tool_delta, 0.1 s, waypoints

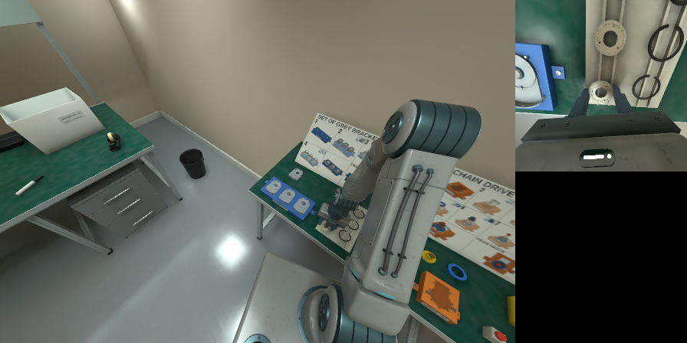R 309 744 316, 0 100 0, 86 0 -52, 44. Base. Camera 768, 0 76 65, 100 0 0

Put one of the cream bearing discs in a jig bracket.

R503486480500500500494 B500500500
